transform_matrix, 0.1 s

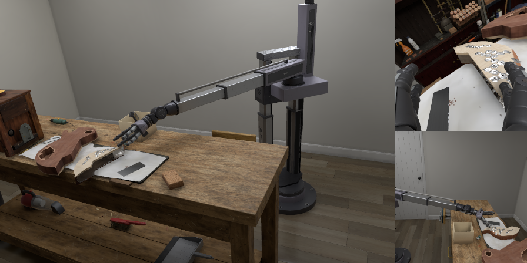R 516 -1243 112, 41 -87 -28, -88 -30 -38, 126, tips 18 -74 147, 18 74 147, -18 72 147, -18 -74 147. Camera 2010 -1246 785, -88 23 -42, 29 95 -10
matrix: -0.247 -0.877 0.412 0.516 -0.397 -0.296 -0.869 -1.243 0.884 -0.378 -0.275 0.112; gripper: 0.126; thumb: 0.018 -0.074 0.147; index: 0.018 0.074 0.147; middle: -0.018 0.072 0.147; ring: -0.018 -0.074 0.147

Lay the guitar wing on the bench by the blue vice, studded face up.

matrix: -0.259 -0.863 0.433 0.530 -0.414 -0.306 -0.857 -1.222 0.873 -0.402 -0.278 0.110; thumb: 0.018 -0.075 0.147; middle: -0.018 0.073 0.147
